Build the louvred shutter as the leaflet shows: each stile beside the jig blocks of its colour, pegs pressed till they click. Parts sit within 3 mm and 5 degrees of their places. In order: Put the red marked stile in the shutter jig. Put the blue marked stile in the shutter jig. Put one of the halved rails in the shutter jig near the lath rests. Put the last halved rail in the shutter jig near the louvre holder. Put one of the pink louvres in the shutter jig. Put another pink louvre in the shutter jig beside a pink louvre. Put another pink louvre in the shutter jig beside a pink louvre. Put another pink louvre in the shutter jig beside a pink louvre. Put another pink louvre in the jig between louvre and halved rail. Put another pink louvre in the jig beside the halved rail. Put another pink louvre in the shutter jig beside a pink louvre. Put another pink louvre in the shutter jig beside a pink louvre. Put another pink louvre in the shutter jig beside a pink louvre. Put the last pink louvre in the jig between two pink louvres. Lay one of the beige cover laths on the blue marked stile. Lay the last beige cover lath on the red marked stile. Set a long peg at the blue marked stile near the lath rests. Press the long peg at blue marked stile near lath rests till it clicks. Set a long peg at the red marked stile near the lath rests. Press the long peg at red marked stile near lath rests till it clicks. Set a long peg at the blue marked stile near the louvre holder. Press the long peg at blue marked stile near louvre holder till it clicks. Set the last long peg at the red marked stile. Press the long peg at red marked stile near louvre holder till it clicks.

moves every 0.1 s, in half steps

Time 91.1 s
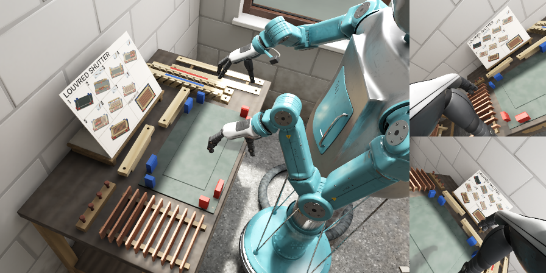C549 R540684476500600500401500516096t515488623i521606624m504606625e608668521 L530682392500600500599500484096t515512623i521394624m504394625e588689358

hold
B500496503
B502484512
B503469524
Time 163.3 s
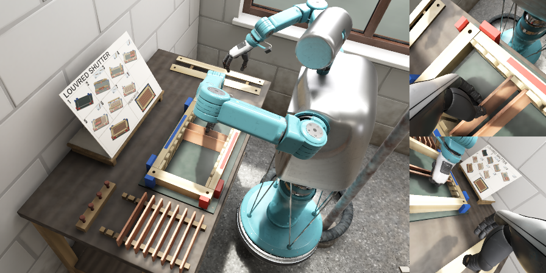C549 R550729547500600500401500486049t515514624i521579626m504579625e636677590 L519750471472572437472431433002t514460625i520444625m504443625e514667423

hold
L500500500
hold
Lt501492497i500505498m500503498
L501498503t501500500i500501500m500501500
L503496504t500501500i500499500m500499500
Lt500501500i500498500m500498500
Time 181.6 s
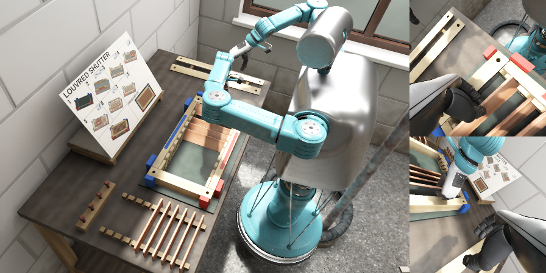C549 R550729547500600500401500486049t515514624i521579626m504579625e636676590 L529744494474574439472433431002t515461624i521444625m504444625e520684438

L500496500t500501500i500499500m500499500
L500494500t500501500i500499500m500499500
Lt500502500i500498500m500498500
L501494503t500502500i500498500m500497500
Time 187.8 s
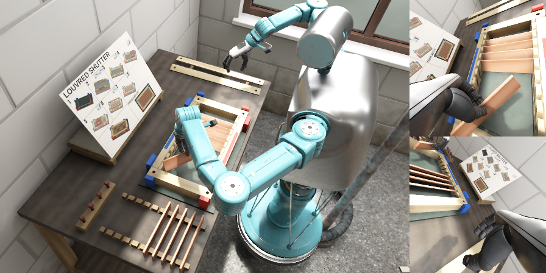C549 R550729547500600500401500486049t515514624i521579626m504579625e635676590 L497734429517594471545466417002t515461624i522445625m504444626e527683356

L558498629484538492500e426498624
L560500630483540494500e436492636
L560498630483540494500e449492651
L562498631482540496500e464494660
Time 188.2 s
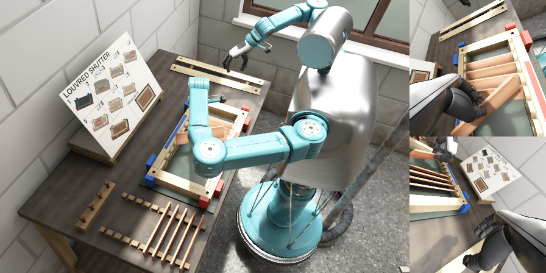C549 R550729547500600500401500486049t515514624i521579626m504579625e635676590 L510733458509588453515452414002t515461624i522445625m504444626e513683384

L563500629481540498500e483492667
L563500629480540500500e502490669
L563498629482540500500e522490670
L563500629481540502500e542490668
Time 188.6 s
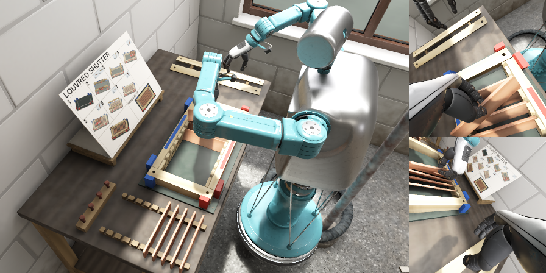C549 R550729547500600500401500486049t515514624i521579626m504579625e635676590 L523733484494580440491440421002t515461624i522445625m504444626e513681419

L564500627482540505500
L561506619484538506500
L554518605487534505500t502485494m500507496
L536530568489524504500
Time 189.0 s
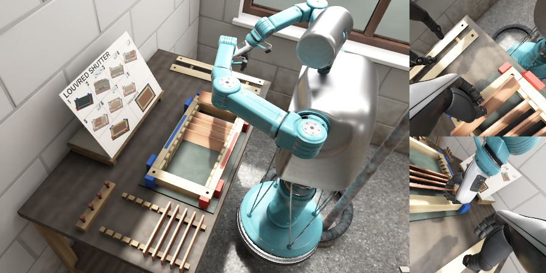C549 R550729547500600500401500486049t515514624i521579626m504579625e635676590 L532734505478572435476431432002t516461624i522445625m504444626e528680451

L511536519
L495528491
L494514488
L499504497
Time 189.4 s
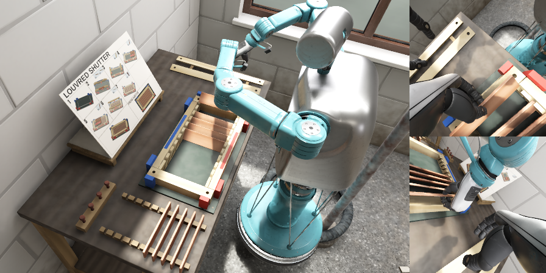C549 R550729547500600500401500486049t515514624i521579626m504579625e635676590 L534739507474571434473429435002t516462624i522445625m504445625e531683454

hold
hold
hold
hold
L499502497501504498500
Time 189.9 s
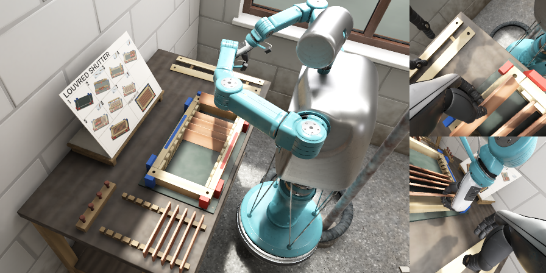C549 R550729547500600500401500486049t515514624i521579626m504579625e636676590 L533739507474571434473429434002t516462624i522445625m504445625e531683454

L496506494503506495500
L496510489503506495500
L495512487
L495512487
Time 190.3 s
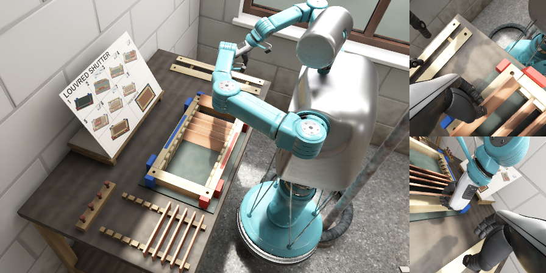C549 R550729547500600500401500486049t515514624i521579626m504579625e636676590 L533741506473572436469431434002t516462624i522445625m504445625e528685451

L494512488
hold
hold
hold
Lt501489496i499508497m501504498
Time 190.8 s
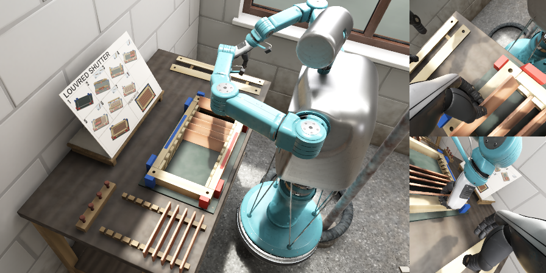C549 R550729547500600500401500486049t515514624i521579626m504579625e636676590 L532743504473572436469431435002t516462624i522445625m504445625e527685450

L500498500t500496499i499503499m500501499
L500496500t500501500i500499500m500499500
L500494500t500501500i500498500
L500494500t500502500m500498500
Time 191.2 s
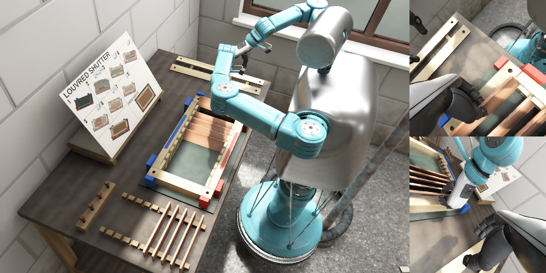C549 R550729547500600500401500486049t515514624i521579626m504579625e636676590 L532742504473572436469431435005t516464624i522443625m504444625e527685450

L501494503t500502500i500498500m500498500
L504486506t500503500i500497500m500497500
L504470511t500502500i500498500e508478511
L503446508500498500500t500502500i500497500m500497500e506464507
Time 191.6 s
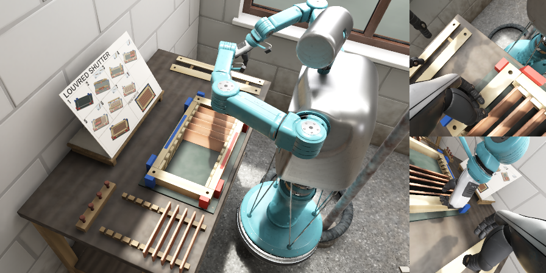C549 R550729547500600500401500486049t515514624i521579626m504579625e636676590 L532739505473572436469431434010t516466624i522440625m504441625e528683451

L499432497503492499500t500502500e493460492
L479452455509480495500m500498500
L456482406514468493500
L445502377518460495500
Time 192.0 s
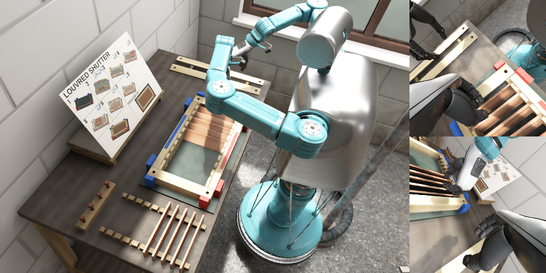C549 R550729547500600500401500486049t515514624i521579626m504579625e636676590 L529729497483577438476436427014t516468624i522438625m504438625e520679439

L445508372519460498500i499500500e439512334
L446508375519460498500e460512333
L447510373517460497500e479514333
L447510373516460499500e498514335
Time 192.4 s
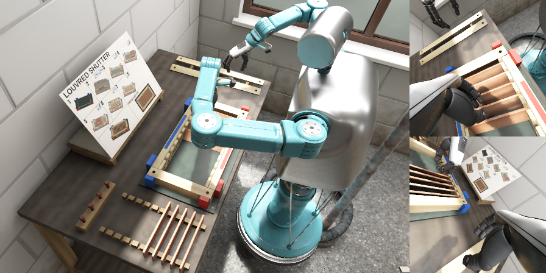C549 R550729547500600500401500486049t515514624i521579626m504579625e636676590 L518731471501585447498447415014t516468624i521438625m504438625e511681405

L447508373517460501500e519512339
L447508373519460502500e537510343
L447508373518460504500
L447510373515460505500
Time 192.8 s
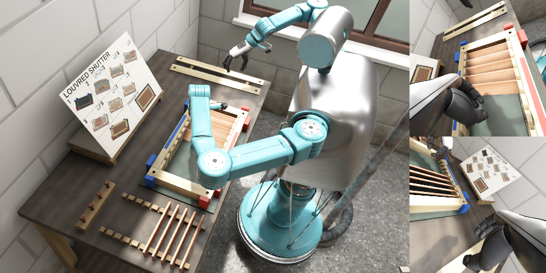C549 R550729547500600500401500486049t515514624i521579626m504579625e636676590 L508733445512591461524459412014t516468624i521438625m504438625e518684372

L449508374514460507500
L449508374516462508500
L449508374515462510500
L449508374515460511500
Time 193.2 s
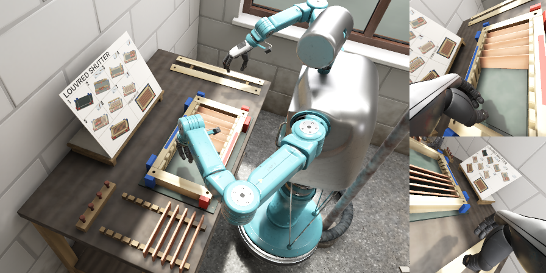C549 R550729547500600500401500486049t515514624i521579626m504579625e636676590 L498735420516596477550472418014t516468624i521438625m504438625e535684348

L451508375514460513500
L452508373514462513500
L452510373512462512500
L453510376511460514500
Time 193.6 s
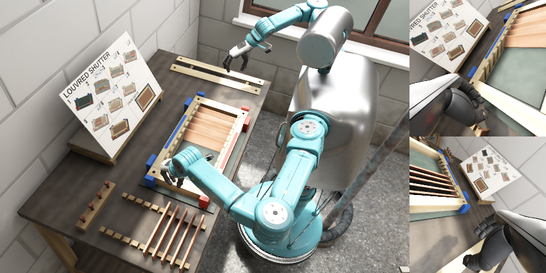C549 R550729547500600500401500486049t515514624i521579626m504579625e636676590 L487737394512599491573485434014t516468624i521438625m504438625e552680335

L452510378510460516500
L455508384508462515500e547492480
L460508393507466514500e535500486
L469506421503476512500
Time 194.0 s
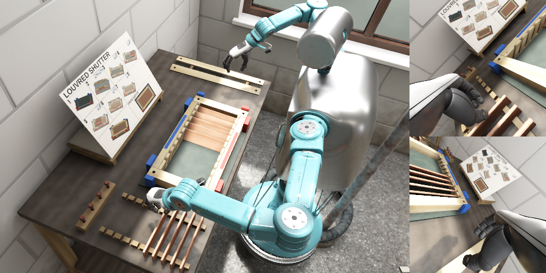C549 R550729547500600500401500486049t515514624i521579626m504579625e636676590 L479739373505600499588495453014t516468624i521438625m504438625e562678331

L482502449501484507500
L492502479500492504500
L496502494
hold
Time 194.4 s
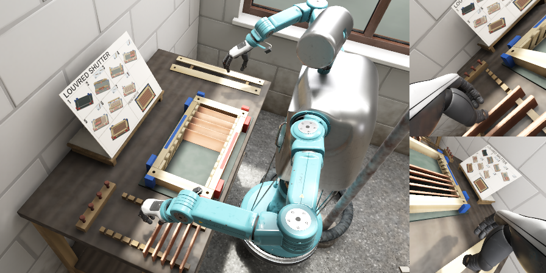C549 R550729547500600500401500486049t515514624i521579626m504579625e636676590 L475739364499600500592501462014t516468624i521438625m504438625e564678330

L500500500
hold
L502506501501500498500
L504518497
L504530497501500498500
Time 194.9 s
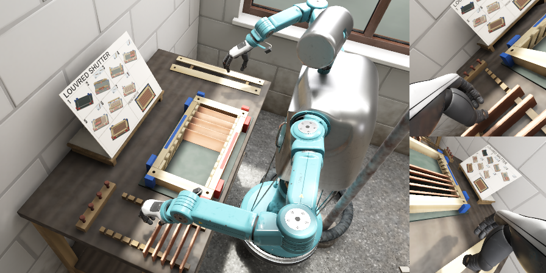C549 R550729547500600500401500486049t515514624i521579626m504579625e636676590 L475741364500600501592500462014t516468624i521438625m504438625e564678330

L503538499
L502538501t500495500i500505500m500505500
L500530500
L500518500i500505500m500505500
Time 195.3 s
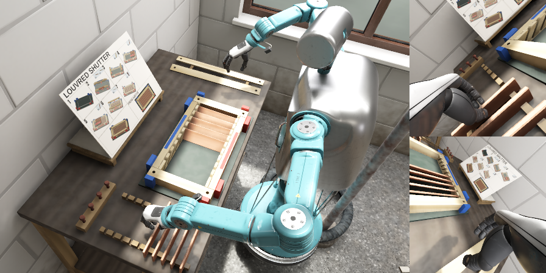C549 R550729547500600500401500486049t515514624i521579626m504579625e636676590 L476748363500600501592500462008t516465624i521442625m504442625e562679331

Lt499495500i500505500m500505500
Lt499495500i500505500m500505500
Lt500499500i500501500m500501500
Lt501493497i500504498m500501498
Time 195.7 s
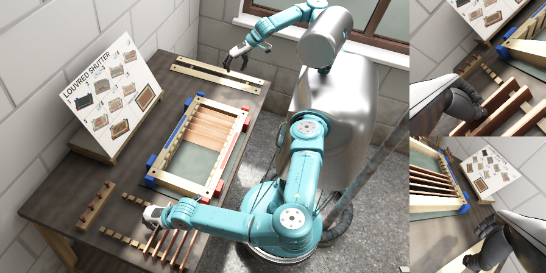C549 R550729547500600500401500486049t515514624i521579626m504579625e636676590 L476749363500600501592500462004t515464625i521445626m504445626e562679331

L500500500t502487494i500507496m501503497
L500486500t502483493i499510495m501505497
L501466503501502498500t501485494i499509496
L506444516498510495500t501486495
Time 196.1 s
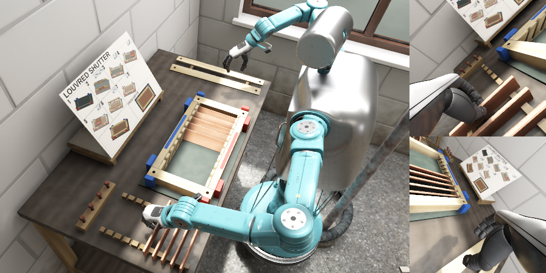C549 R550729547500600500401500486049t515514624i521579626m504579625e636676590 L476746364501600501592500462002t516462624i521445625m505444625e563678331

L511432534495522491500i500510497
L520440560490538484500
L530454583486552478500
L533464593482558476500
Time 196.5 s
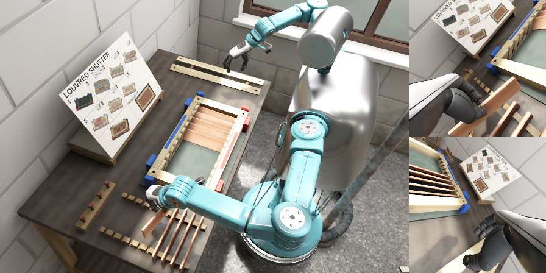C549 R550729547500600500401500486049t515514624i521579626m504579625e636676590 L479735372508600495583490445002t516462624i522445625m505444625e558679332

L534468596480560477500
L535474599476560480500
L537482599475560484500
L538490598473558487500e422504556
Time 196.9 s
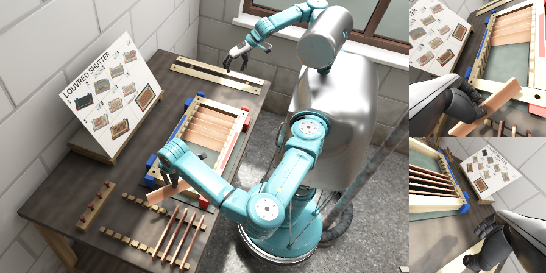C549 R550729547500600500401500486049t515514624i521579626m504579625e635676590 L487729391516595474550469419002t516462624i522445625m505444625e543681341

L541500597472558489500
L541508597471558491500
L541518597472558493500
L541524597472558498500
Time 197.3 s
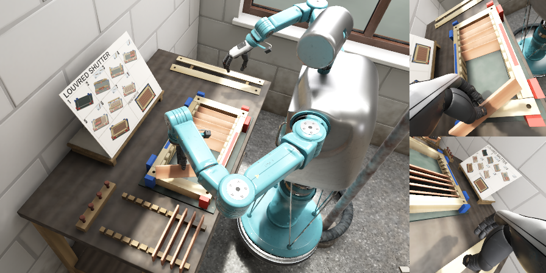C549 R550729547500600500401500486049t515514624i521579626m504579625e635676590 L495730413504585448507448415002t516462624i522445625m505444625e527682356

L544528594473558501500e439506597
L540530588474556503500
L536530574477550507500
L521532541485532504500t503486495
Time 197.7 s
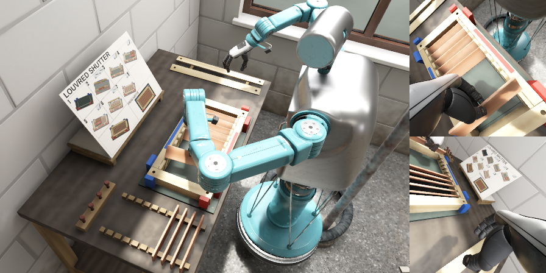C549 R550729547500600500401500486049t515514624i521579626m504579625e636676590 L503735430479573435477432430002t516462624i522445625m505444625e516684376

L506530510492516503500
L498520495497506501500
hold
hold
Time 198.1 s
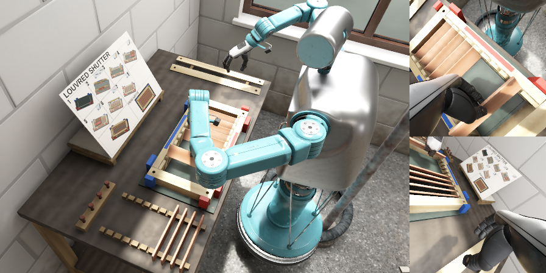C549 R550729547500600500401500486049t515514624i521579626m504579625e636676590 L503739431473571434473429435002t516462624i522445625m505444625e515686378

hold
hold
L497502496505498498500
L494506493508498497500
L493510488506498496500
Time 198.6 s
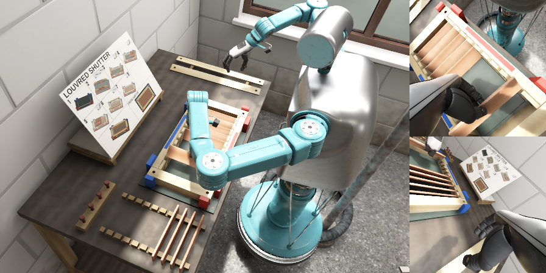C549 R550729547500600500401500486049t515514624i521579626m504579625e636676590 L503740431475573437473432432002t516462624i522445625m505444625e516686376

L493514486504498497500
L493516486
L493516486
L492520481
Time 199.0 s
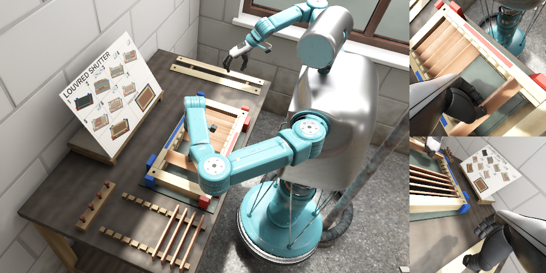C549 R550729547500600500401500486049t515514624i521579626m504579625e636676590 L501743428476574437472433431002t516462624i522445625m505444625e517688373

L491524478
L490526475
L490526475
L492522481
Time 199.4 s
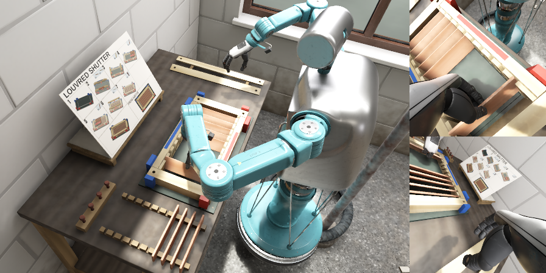C549 R550729547500600500401500486049t515514624i521579626m504579625e636676590 L499748423476574437472433431002t516462624i522445625m505444625e519689369

L494514484
L497506492i498510495
hold
L500500500
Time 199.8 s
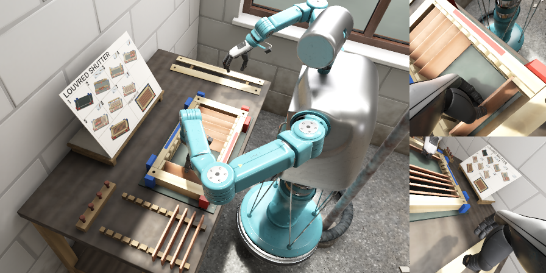C549 R550729547500600500401500486049t515514624i521579626m504579625e636676590 L499750421476574437472433431002t516462624i520445625m505444625e520690368

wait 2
L499498502t501493498i500505498m500502499
L501498503t501500500i501500500m500501500
L501496503t500501500i500499500m500499500
L502494505t500502500i500499500m500498500
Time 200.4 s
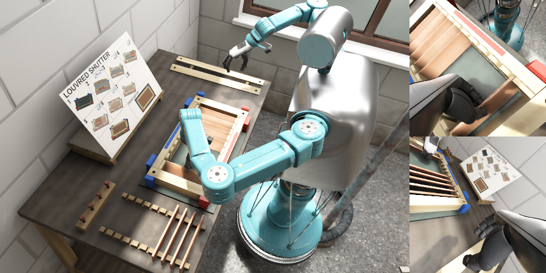C549 R550729547500600500401500486049t515514624i521579626m504579625e636676590 L499750421476574437472433431005t516463624i521443625m505443625e520690368

L504486511t500502500i499498500m500498500
L506472516t500499500i500501500m500501500
L507446514503496499500t500502500i500497500m500497500
L501428503505490498500t500503500e499466493
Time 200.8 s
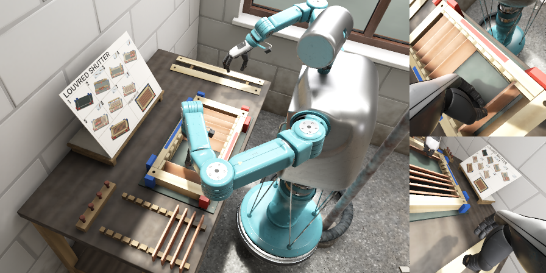C549 R550729547500600500401500486049t515514624i521579626m504579625e636676590 L500742424477575438473434430008t516465624i520442625m505441625e519688370

L489444468513472495500i500496500m500496500
L478474434520452494500
L472494414527442495500i501498500
L472502409529440498500t500501500
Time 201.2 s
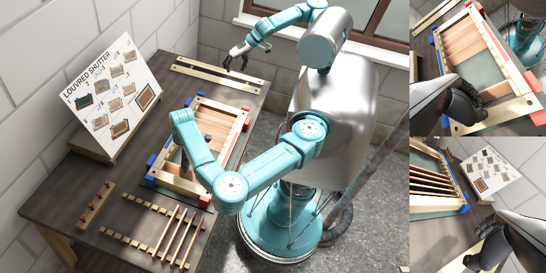C549 R550729547500600500401500486049t515514624i521579626m504579625e636676590 L496737411499585447498447415013t516467624i521439625m505438625e526684357

L472504409528440502500
L472504409526440506500
L475504408527442508500
L477504409526442510500
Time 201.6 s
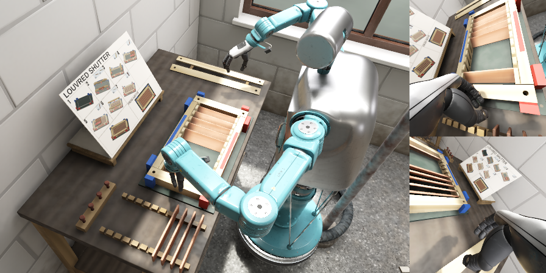C549 R550729547500600500401500486049t515514624i521579626m504579625e636676590 L491738393514594468537465414014t516468624i521438625m505438625e542683341

L477504409524440514500
L477504409521440517500
L479504408520442518500
L480504411519442520500
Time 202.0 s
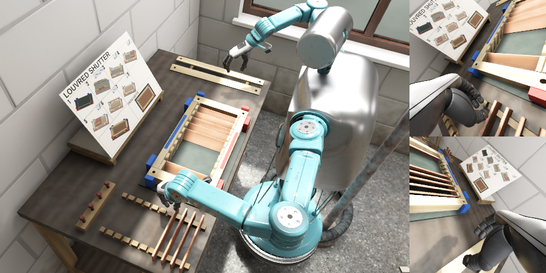C549 R550729547500600500401500486049t515514624i521579626m504579625e636676590 L487739375512599489573484433015t516468624i521438625m505438625e559678332

L482504416517444521500e566488478
L484504426512450521500
L486502445508464517500
L492504465504476511500
